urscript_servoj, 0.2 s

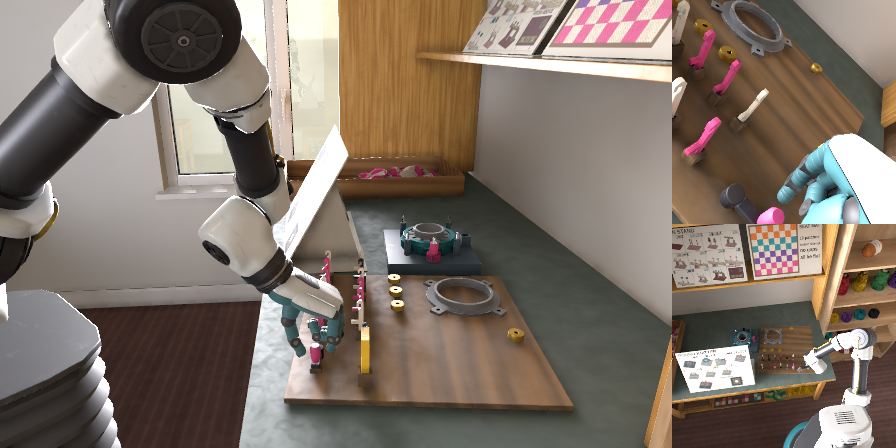R joints -19 139 129 -123 45 -61, 395 -339 56, 0 0 -100, 81 -59 0, 17, tips 15 25 124, 15 69 125, 7 43 74, -10 40 66, -21 39 59. Torso joints 237. Base. Camera -41 -786 477, 69 64 -34, 67 -74 -2
servoj([-0.3282, 2.4278, 2.2553, -2.1472, 0.7888, -1.0625])
rq_move(211)
set_thumb([0.015, 0.025, 0.124])
set_index([0.015, 0.069, 0.125])
set_middle([0.007, 0.043, 0.074])
set_ring([-0.010, 0.040, 0.066])
set_little([-0.021, 0.039, 0.059])
set_torso([0.237])
set_base([0.000, 0.000, 0.0000])

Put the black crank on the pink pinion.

servoj([-0.3568, 2.4339, 2.2609, -2.1969, 0.7785, -1.0096])
set_thumb([0.015, 0.024, 0.124])
set_index([0.014, 0.069, 0.125])
set_middle([0.006, 0.043, 0.074])
